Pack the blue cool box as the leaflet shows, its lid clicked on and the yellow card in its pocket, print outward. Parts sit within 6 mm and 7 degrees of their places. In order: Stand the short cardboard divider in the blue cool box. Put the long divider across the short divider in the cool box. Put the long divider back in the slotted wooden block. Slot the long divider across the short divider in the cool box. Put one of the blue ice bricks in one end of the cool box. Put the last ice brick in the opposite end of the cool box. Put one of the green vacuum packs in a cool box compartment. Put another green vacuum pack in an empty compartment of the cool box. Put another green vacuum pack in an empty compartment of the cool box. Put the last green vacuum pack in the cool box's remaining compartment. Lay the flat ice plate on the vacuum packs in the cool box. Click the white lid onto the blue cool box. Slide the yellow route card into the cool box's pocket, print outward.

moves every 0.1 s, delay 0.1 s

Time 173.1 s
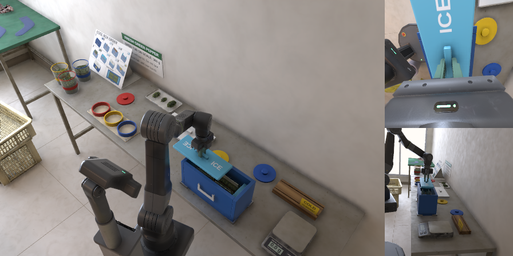C545 R512805511499600501568500573016e469692450

R539501463
R530500472
R519500482
R509499491
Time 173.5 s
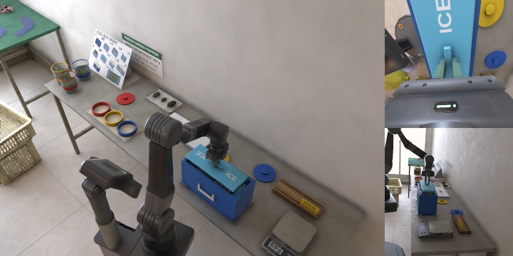C545 R527806497499600501568500573016e474692446

hold
hold
hold
hold
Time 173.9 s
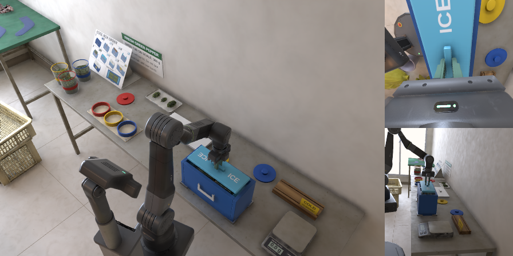C545 R528806496499600500568500573016e474692445

R499504500500500499500
R499510500
R499514500
R500515499
R499516499
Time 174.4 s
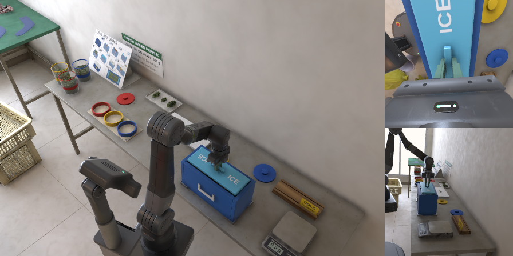C545 R528811496500600500568500574016e476692448

R499516499
R499513500
R499510499500500500519
R499504499
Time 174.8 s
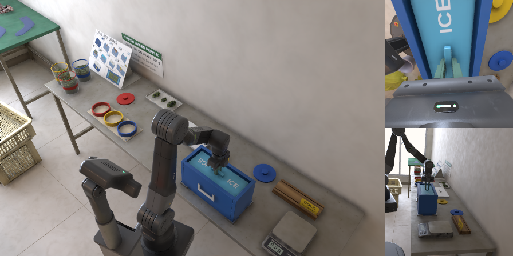C545 R528819496500600500568500573016e479694453

R500500499
hold
hold
hold
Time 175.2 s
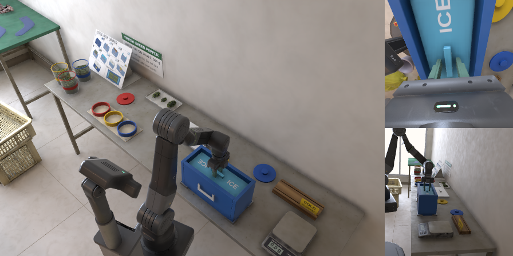C545 R528820496500600500568500573035e480695454

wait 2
R499489500
R498479502500500500515
R495473515
R491473531
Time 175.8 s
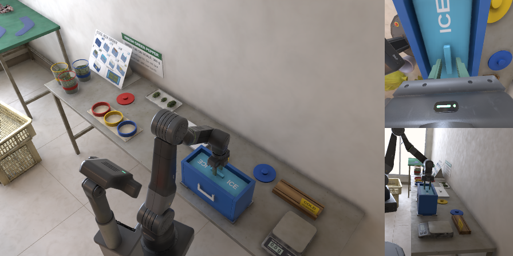C545 R528815497500600500568500573035e478693451

R487484546
R484496555500499500500
R483502560
R483502560
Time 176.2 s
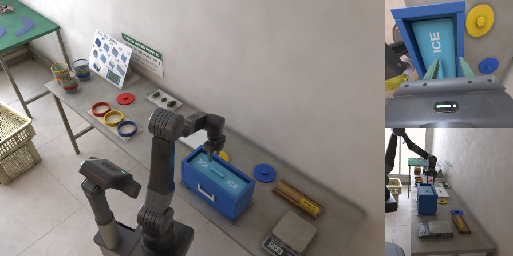C545 R523808515500600500567500574050e476695457

R483502559
R483501559
R483501559
R483501559500499500500
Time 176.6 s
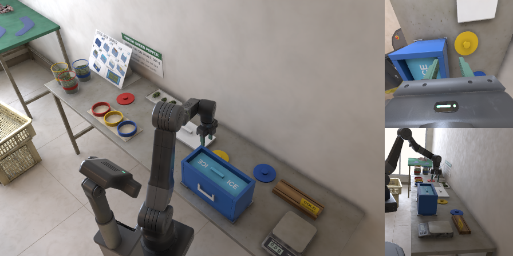C545 R515809542500600500567500574050e476702474

R483502559
R483503559
R484507557
R485513555
